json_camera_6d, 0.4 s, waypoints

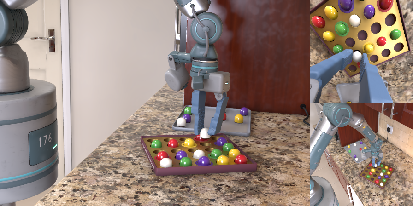R 115 65 1084, -3 97 23, -82 -16 54, 24. Camera 361, 2 -97 -23
{"arm": {"position": [0.115, 0.065, 1.084], "rotation": [-0.566, 0.175, -0.806, -0.824, -0.157, 0.545], "gripper": 0.024}}

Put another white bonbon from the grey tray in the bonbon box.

{"arm": {"position": [0.117, 0.073, 1.088], "rotation": [-0.554, 0.174, -0.814, -0.832, -0.155, 0.532], "gripper": 0.024}}
